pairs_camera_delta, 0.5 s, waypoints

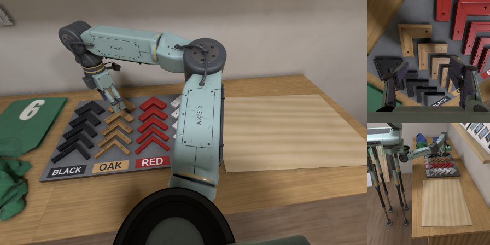R -294 -81 598, 0 64 77, 79 48 -39, 91. Base. Head -8 50. Camera 526, 0 -64 -77

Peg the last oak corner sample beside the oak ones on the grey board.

position x=+14 y=+18 z=-14 rotation rx=-0.1 ry=+0.0 rz=+0.0 grip=+29 | base forward=+0 left=+0 turn_left=+0.0 | head pan=+0.1 tilt=+0.0
